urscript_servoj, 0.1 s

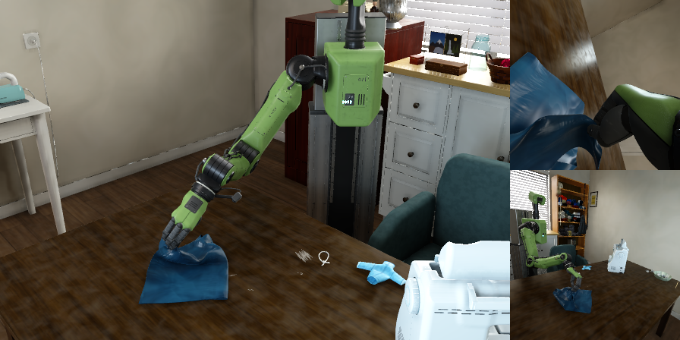R joints 31 33 80 -72 -4, 607 -508 97, -4 -52 -85, 97 -21 8, 0, tips 19 48 121, 15 62 126, 4 53 124, -12 51 122. Torso joints 592. Camera 1775 -226 857, -90 -5 -42, -5 100 -2
servoj([0.5446, 0.5789, 1.4003, -1.2567, -0.0782])
rq_move(255)
set_thumb([0.019, 0.048, 0.121])
set_index([0.015, 0.062, 0.126])
set_middle([0.004, 0.053, 0.124])
set_ring([-0.012, 0.051, 0.122])
set_torso([0.592])

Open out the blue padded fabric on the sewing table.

set_thumb([0.019, 0.071, 0.108])
set_index([0.020, 0.037, 0.116])
set_middle([0.004, 0.047, 0.121])
